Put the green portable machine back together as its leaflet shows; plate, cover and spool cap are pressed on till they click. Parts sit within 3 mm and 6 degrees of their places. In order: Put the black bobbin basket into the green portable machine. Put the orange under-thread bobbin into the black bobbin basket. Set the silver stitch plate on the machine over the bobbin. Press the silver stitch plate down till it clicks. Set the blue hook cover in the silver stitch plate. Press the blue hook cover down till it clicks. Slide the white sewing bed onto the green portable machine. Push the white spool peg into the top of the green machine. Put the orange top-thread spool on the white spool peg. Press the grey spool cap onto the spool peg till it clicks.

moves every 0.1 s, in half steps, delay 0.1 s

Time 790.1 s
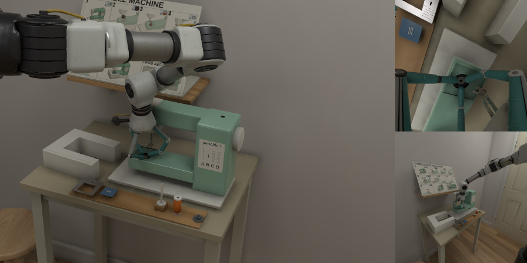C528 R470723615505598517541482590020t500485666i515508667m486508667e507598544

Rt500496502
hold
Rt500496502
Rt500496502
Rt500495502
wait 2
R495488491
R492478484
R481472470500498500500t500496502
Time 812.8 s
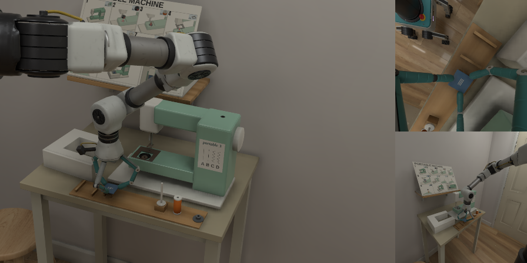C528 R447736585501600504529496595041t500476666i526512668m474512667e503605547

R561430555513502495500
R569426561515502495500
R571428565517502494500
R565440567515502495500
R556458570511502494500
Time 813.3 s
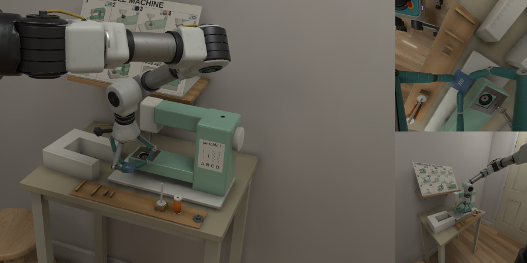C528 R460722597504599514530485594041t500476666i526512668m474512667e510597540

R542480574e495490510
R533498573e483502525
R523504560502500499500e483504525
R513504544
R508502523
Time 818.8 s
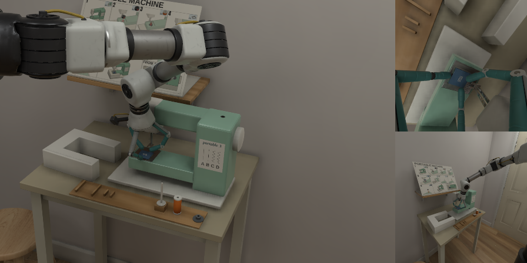C528 R471719617509596525534473590033t500468671i516509668m484510668e509596542

R501498504t500504497i497498498m502498498
R500502500t500507494i495497497m504497497
R500510500t500509494i494496496m506497496
R497514499t500507496i493496497m507496497
R497518497t500502502i503502503m498502503
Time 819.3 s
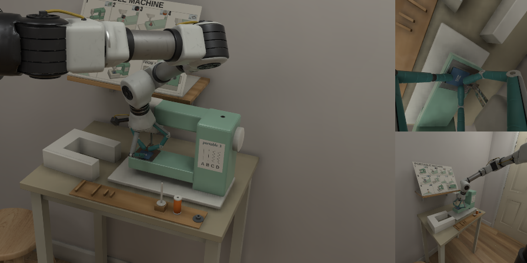C528 R471720618509596528533471590018t500475666i509505665m490505664e509596542

R497518497t500506503
R499520496t500497503i504503503m496502503
R500524500t500497502i498499499m502499499
R503528503t500498501i494497497m506496497
R503526501t500499502i493496496m507496496
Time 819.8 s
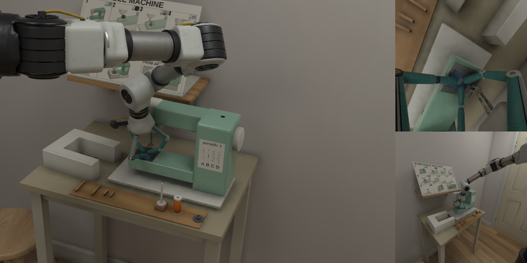C528 R471723618509596528533471590014t500484662i510506667m490506667e508598543

R503524501
Ri498498500m502499500
hold
hold
R502504499
R501488497
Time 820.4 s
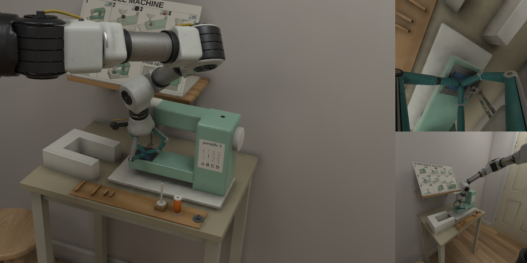C528 R470723618509596528533471590004t500487659i505503663m494502662e507598544

R499476490
R494468477t500498504
R483464451
R468466433t500501501i499500500m501500500
R450472441497496497500t500485517i512507517m488508517e506484494
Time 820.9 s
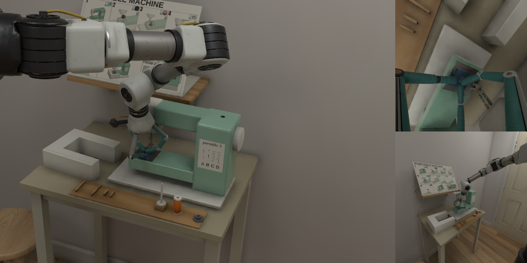C528 R470720615509596528533471590006t500484664i505503664m494502664e510596541

R432476468494492496500t500455533i547527536m453528536
R407474506489486493500t500427531i565538533m435538533
R387474534484482491500t500444515i561535514m439535514
R375472553483480489500t500472502i534520499
R368474560482478489500t500490499m487508498
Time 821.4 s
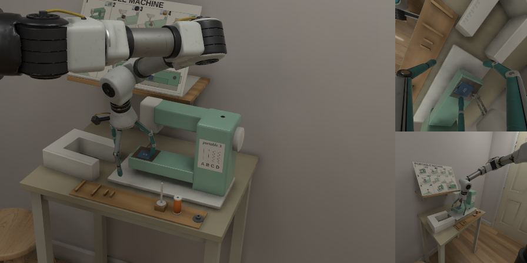C528 R456715610511597524527474593153t500413701i570541702m430540702e506594547

R366478561482478489500
R364484559482478489500i501500500m499501500
R363490562482478491500
R365500561482478491500
R365506561483478493500
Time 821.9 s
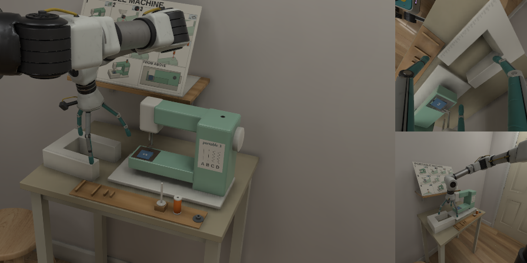C528 R430711622515598513510485598175t500403700i584548699m417548700e482597568

R366512561483478493500
R373514556485480493500
R384514550485482494500
R410510539490484495500
R437506526493488498500
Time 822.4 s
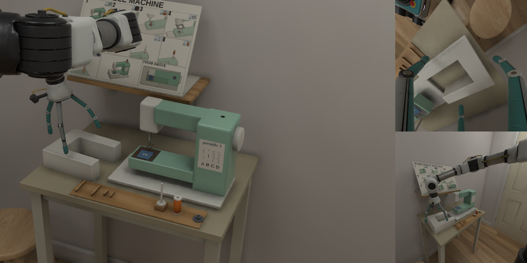C528 R404714635519598503495498600175t500403700i584548699m417548700e451604580

R466502512497494499500
R485498505
R496498499
hold
hold
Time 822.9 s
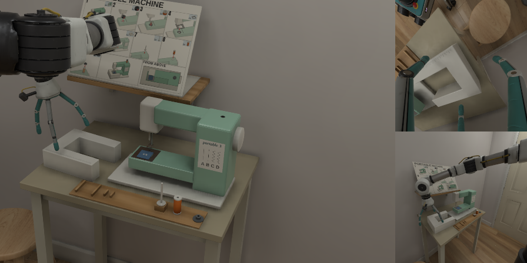C528 R396715638520598500490502600175t500403700i584548699m417548700e440607581

Rt500499499i501501499m498501499
Rt500492495i508505495m492504495
Rt500482490i516509489m484509489
Rt500476486i521512485m480512485
Rt500481488i517510487m483510487
hold
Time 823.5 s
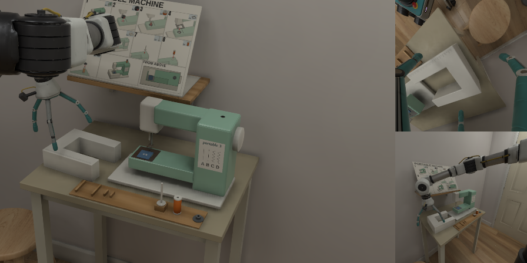C528 R396715638520598500490502600175t500385689i598557689m402557690e440606581

Rt500497498
hold
hold
R497506503
R498514507
R500524506
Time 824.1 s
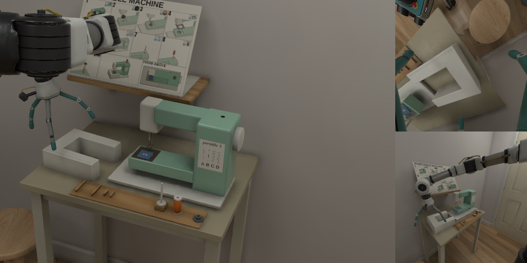C528 R396715638520598500490502600175t500375683i608562682m393562682e440607581

R504526505
R503520501
hold
hold
hold
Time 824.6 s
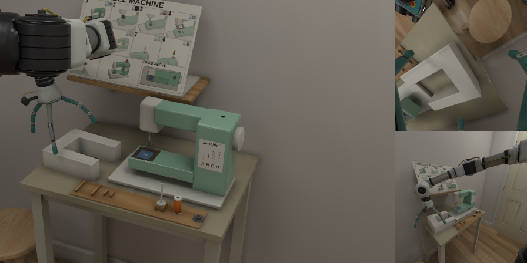C528 R396720640520598500490502600175t500375683i608562682m393562682e437610581

hold
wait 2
R501482496
R504466494t500503501i497498501m503498501
R522460484503506501500t500510504i492495505m508495505
R541466471503512503500t500513507i489494508m511494508
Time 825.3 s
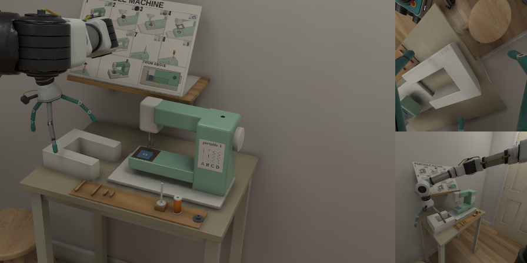C528 R397717639520598501490501600175t500377684i605561683m395561683e439609581

R565474456506518506500t500512508i490494508m510494508
R581482447507524508500t500512509i490494509m510494509
R592484441508526510500t500512508i489494508m510494508e627470469
R593486439508528510500t500513507i489494508m511494508
R594486436508528510500t500513504i488493505m512493505
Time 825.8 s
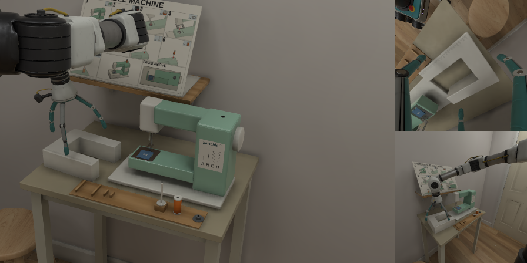C528 R411713631516599503505496600175t500398697i589551696m411552696e459602578

R592486437508528510500t500512501i489494502m512493502
R592486437508528510500t500511500i490494500m510494500
R594488436507528508500t500512500i490494500m510494500
R594488436507528508500t500513500i490494500m510494500
R594488436507526508500t500512500i489494500m510494500
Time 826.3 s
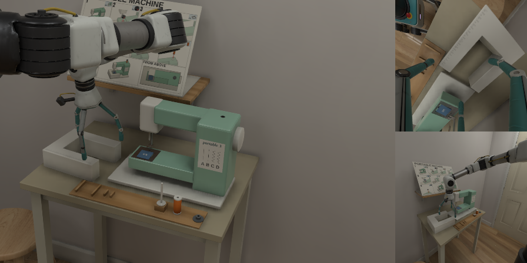C528 R430711618510599507525491596151t500419699i571541699m429541700e484597567

R592488437508526510500t500512500i490494500m510494500
R593488439507526508500t500513500i490494500m510494500
R588492453505524509500t500512500i489494500m510494500
R581496472504522507500t500512500i489494500m510494500
R568506506t500512500i489494500m511494500
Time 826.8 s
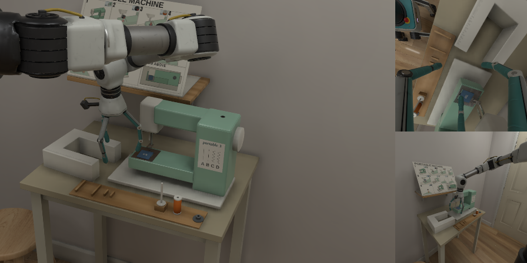C528 R449709607505599511542488590111t500440699i554531699m445531699e503595550

R556514534503508501500t500512500i489494500m511494500
R539516546t500512500i490494500m511494500
R527512542t500505500i490494500m510494500
R513506527t500505500i496497500m504498500
Rt500504500i496497500m504498500
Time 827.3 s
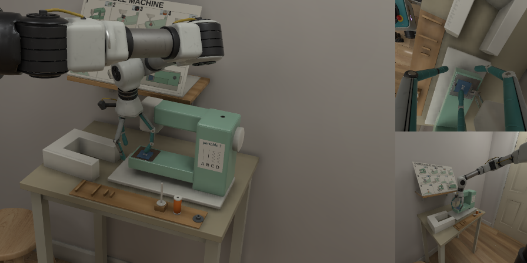C528 R460712614504599511547488587076t500456699i538522699m462522699e506596546

Ri496498500m504498500
R499498498t500508499i490494499m511494499
Rt500501500i499500500m501499500
Rt500498500
hold
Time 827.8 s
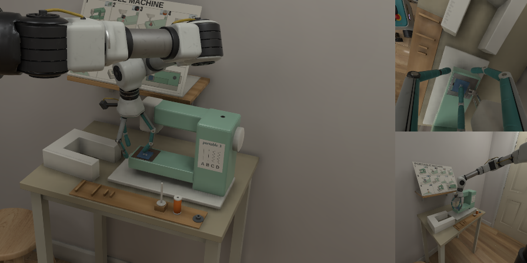C528 R460713615504599512547488587062t500462699i532519699m468518699e506596546

hold
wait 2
R497504499
R497510499
R497514499498500501500
R497512499
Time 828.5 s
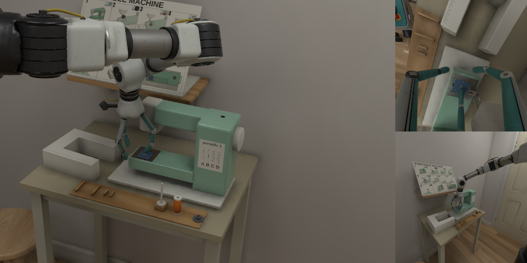C528 R460714615504599512547488587068t500459699i535520699m465520699e506596546

R497508497
R496504493
hold
R497504491e503498497
R497504491501500502500e503496497
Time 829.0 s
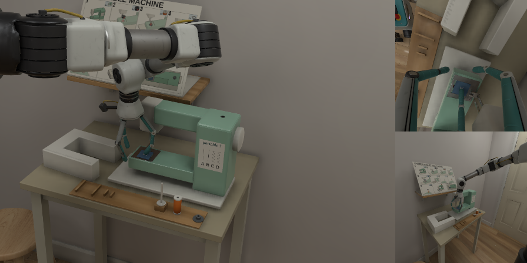C528 R460715615504599511547488587069t500459699i535520699m465521699e505597547

R497502491
R497502491
Rm500496501
hold
Rm499494501
hold
Rm499493501
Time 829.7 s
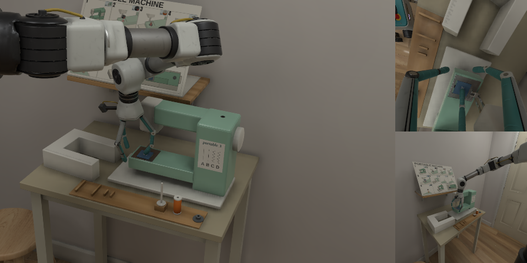C528 R460715614504599512547488587069t500459699i535520699m465523699e505596547

hold
Rm499492501
Rm499492501
R496502493m499492501
R495502491
hold
R496502489
R495502487
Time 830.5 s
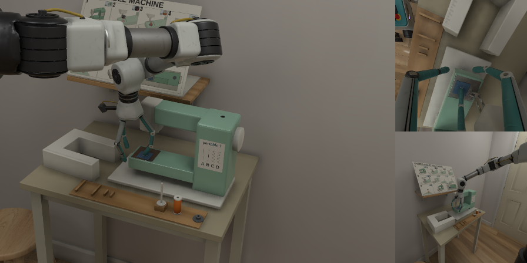C528 R459715614504599512547488587068t500459699i535520699m464520700e505596547

hold
Rm500494500
hold
hold
Rm500495500
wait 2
R498508494
R499514496m500496500
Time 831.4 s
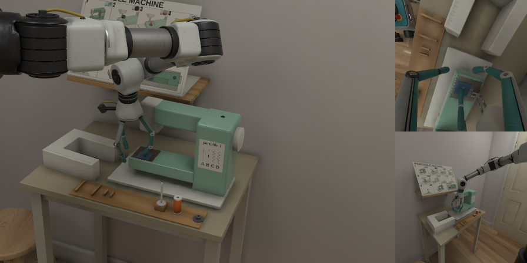C528 R459715613504599512547488588068t500459699i535520699m465519700e506596547

R499520496
R497522497
R497522497
Rm500497502
R498518494
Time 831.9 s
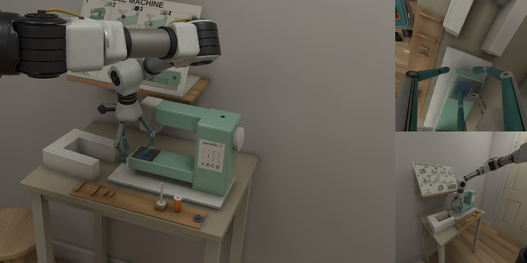C528 R459716613505599512547487587068t500459699i535520699m464519697e505596547

Rm501498503
hold
Rm501498504
Rm501499504
hold
R498512494m501500504
R498500494
R497488491
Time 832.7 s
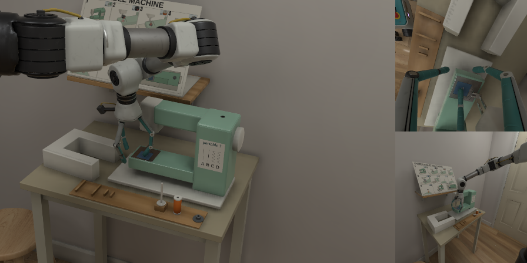C528 R459715613506599512547487587068t500459699i535520699m465519699e504596548

R494480483m501500503
R492476475
R490474470m500500499
R491478474m500501497
R492486482
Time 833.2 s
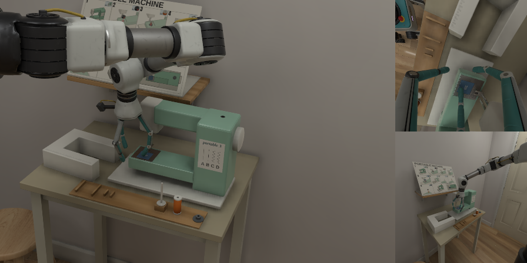C528 R458712610504599511547488587067t500459699i535520699m466519702e507595545

hold
hold
hold
hold
R482496498
R462492500t500497500i503501500m497502500
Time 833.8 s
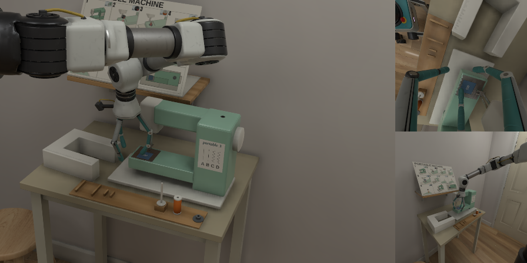C528 R458711608503599511547488587068t500459699i535520699m465520700e508594544

R429490508499496498500t500492500i508504500m492504500
R402490517499492496500t500487500i512507500m488507500
R385496533496484493500t500484500i514508500m485508500
R380502550492476490500t500483500i515509500m485509500e402512597
R379508560492470488500t500483500i515509500m485509500
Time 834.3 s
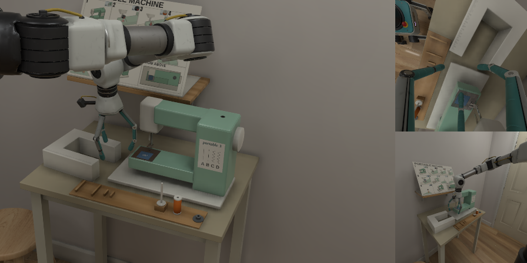C528 R442710612505599510542489590101t500443699i549528700m451528700e501596553

R381510566492466488500t500483500i515509500m485509500
R382512568492466488500t500483500i515509500m485509500
R382512568492466488500t500483500i515509500m485509500
R382512568489464487500t500484500i515508500m485508500
R382512568489464487500t500484499i515508498m485508498
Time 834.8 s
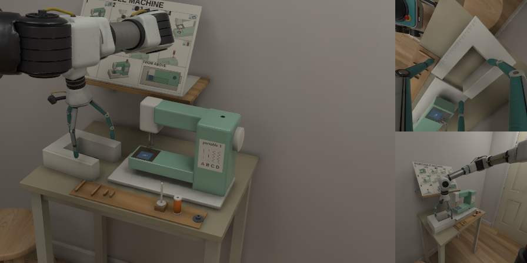C528 R418713626512599505519493598159t500414699i574543700m426543700e475599572

R389510564489464487500t500484495i514508495m486508495
R397512557490464489500t500484491i514508491m486508491
R418514543491470492500t500483488i515509488m485509488
R441518533494478494500t500482489i516509488m484509488
R470522517t500485493i513508491m487508491
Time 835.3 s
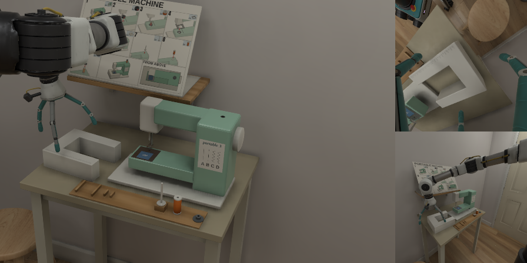C528 R398716638519598500495501600175t500387688i597556689m403556689e445606581

R487526506499494498500t500492496
R499518503
hold
R499502498
hold
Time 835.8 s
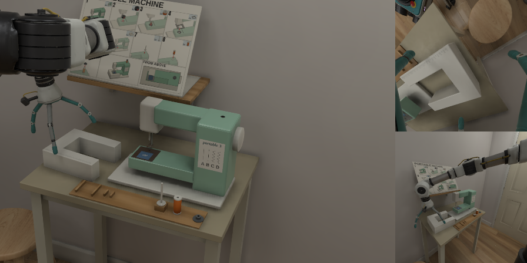C528 R396720640520598500491502600175t500377683i607562682m393562683e437610581

hold
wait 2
R501510497
R503524497502498499500
R507538496
R508542497
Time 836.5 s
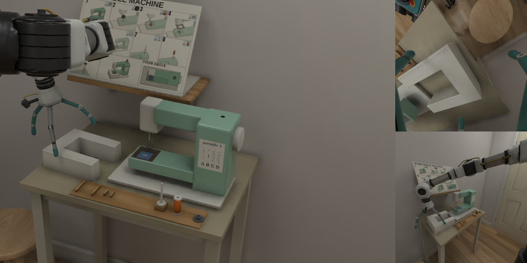C528 R397723640520598500490502600175t500377683i607562682m393562683e436611581

R508536497
R506528498
hold
hold
R499500496
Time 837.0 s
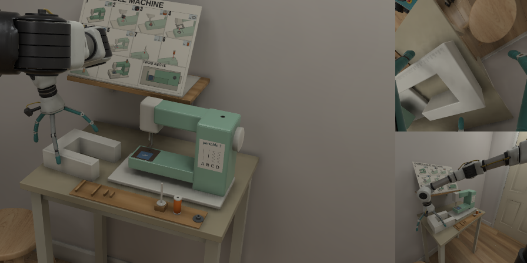C528 R398729640520598501490502599175t500377683i607562682m393562683e434615579

Rt500503501i497498501m503498501
Rt500509505i492495505m508495505
Rt500513508i489493508m510494507
Rt500512507i490494508m509494507
R499496498501500502500t500510507i489494509m509495508
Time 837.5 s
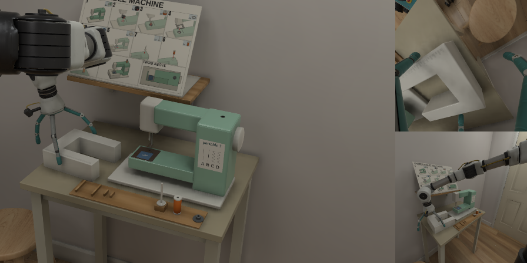C528 R398730640521598501490501599175t500388690i598557688m401557688e434615579

Rt500500499i490494508m501499500
R499498498t500499499i490494507
Ri489494505
Ri489494502
Ri491495501m500499500
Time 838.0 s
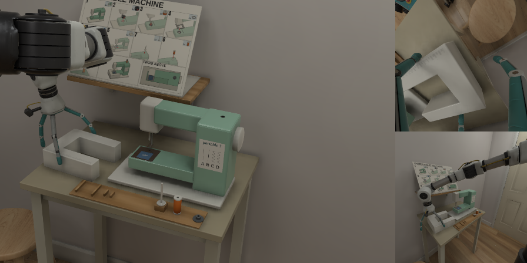C528 R398730640520598501490501599175t500388690i582547699m402557688e435615579

Ri490494500
Ri490494500
Ri490494500
Ri490494500
Ri490494500
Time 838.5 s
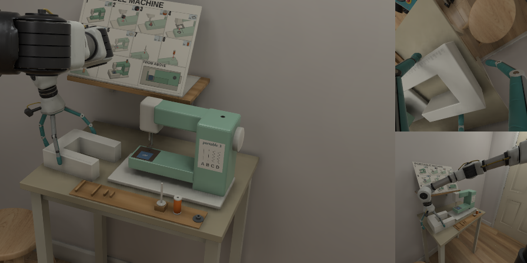C528 R398729640520598501490501599175t500388690i565538700m402557688e435615579

Ri490494500
Ri490494500
Ri490494500
Ri490494500
Ri490494500
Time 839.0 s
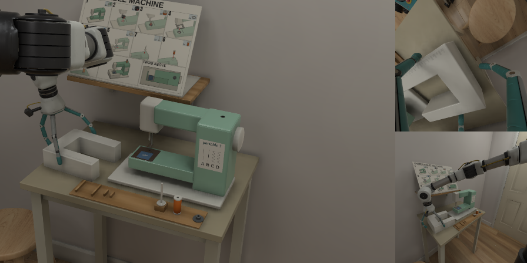C528 R398729640520598501490501599175t500388690i549528700m402557688e435615579

Ri490494500
Ri490494500
Ri489494500
Ri489494500
Ri489494500
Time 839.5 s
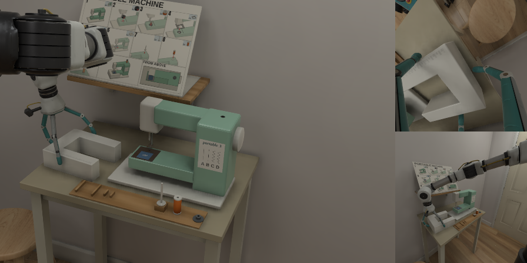C528 R398729640520598501490501599163t500388690i533519700m402557688e435615579

Ri490494500
Rt500511504i490494497m512493506
Rt500523508i480489493m527485511
Rt500531509i471483487m539478512
Rm538477512
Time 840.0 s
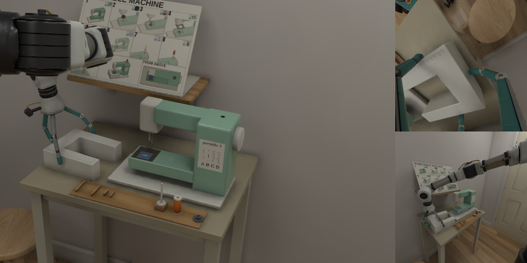C528 R398729640520598501490501599151t500393692i524514699m404557689e435615579

Rt500526508m537474512
Rt500524508m536473512
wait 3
R499484496i472484489m535473512
R499470496
R508460497499492498500
R518460498499484498500
R538470489499478498500
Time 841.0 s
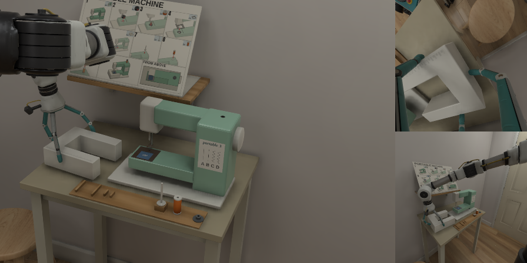C528 R398727640519598501489501599150t500395692i523514699m404558689e438613580

R556482479499476498500
R557490474499480498500t499524507i472485489m534473511
R547494476499486498500
R526494483
Rt499523507m533474511
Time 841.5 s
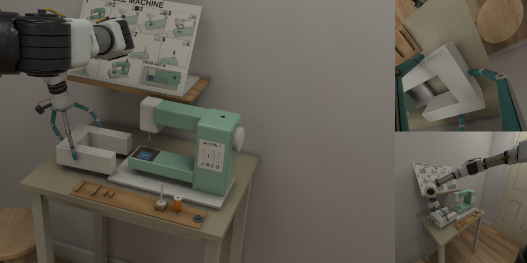C528 R408723637520598504475501597150t500395692i523515699m404558689e450608579

hold
R499496496
hold
Rt499522507i473486490
R497496499500498500500
hold
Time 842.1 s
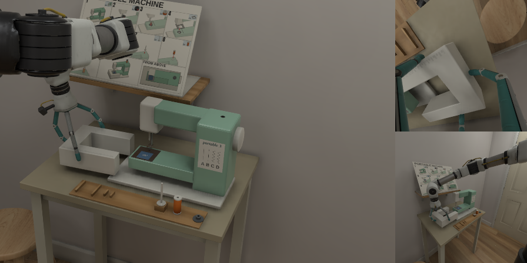C528 R410723636520598504474501596150t500395692i522515699m404558689e452608579

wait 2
Rt499522507
Rt499521507
Rt499521507
R501494497t498521507m533473512
Rt498521507i473487491
Rt498521507
Rt498521507m532475511
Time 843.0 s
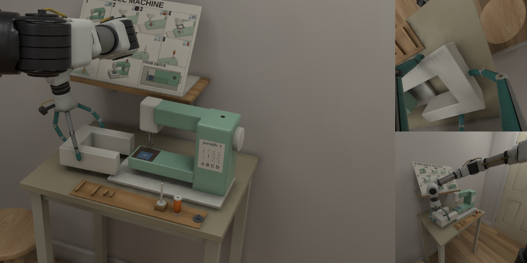C528 R410723636519598504473501596150t500395692i522515699m404557689e452608579

Rt498521507
Rt498521507
R501496496t498521507i474487491m534474512
R508498487t498521507
R519500475t498521507
R529500467t498521506m533474511
R533500467t498520506
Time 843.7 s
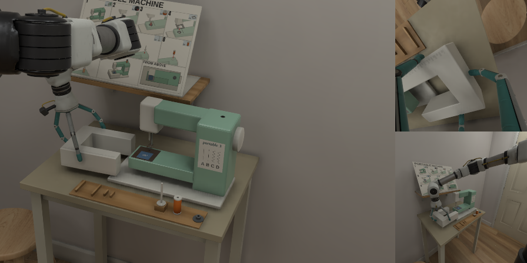C528 R411723635519598504473501596150t500395692i522515699m404557689e454608578

R531498474t498520506i475488491
R526496485t498520507m534474512
R520496495t498520507
R513496502t498520507i475488492m534475512
R514496504499504498500t497520507m535475512
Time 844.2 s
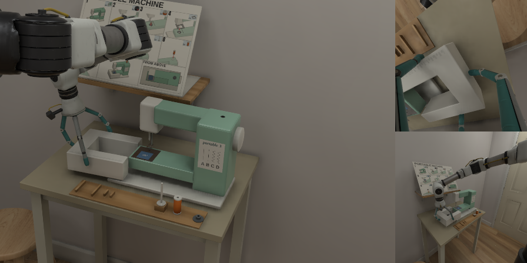C528 R418724630519598505473501596150t500394691i522515699m404557689e461606577

R520496502499506498500t497520507i476488492m535474512
R526494502499508498500t497521507m536474512
R526496502500510500500t497521507i476489492
R520496502t497521507m535475512
Rt497520507
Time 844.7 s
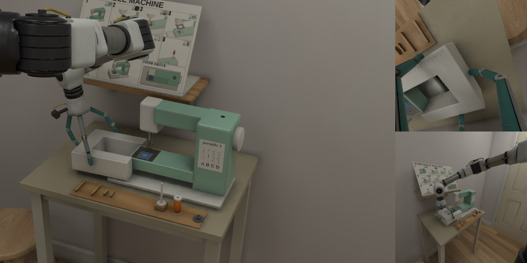C528 R422724631519598503477501597150t500394691i522514699m404557689e463606576

Rt497520507
Rt497520507m536474512
Rt497520506
Rt497520507m535474512
R507494496t497520507i477489493
R522494490t497520507m534475512
R545496484501502497500t497520506m535474511
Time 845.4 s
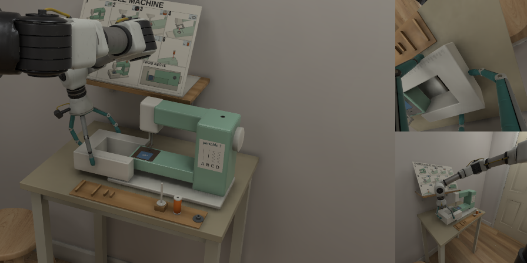C528 R423724632519598503479501598150t500394691i522515699m404557689e464607575

R568498477t497520506i477490492
R581498472t497520506
R589498470499502498500t497520507m532475511e566488469
R586496468t497520507e563488468
R584496469t497520507e560488467
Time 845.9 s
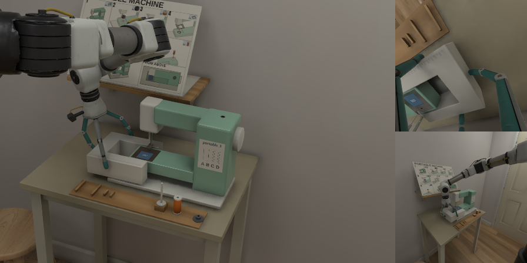C528 R437724628520598503480501598150t500394691i522514700m404557689e475605571

R572498471t497520507m533475512e551490470
R555498477t497520507i477490493e538490476
R537496483t497520507
R526496489t497520506m533475511
R518496492t497520506m533474511
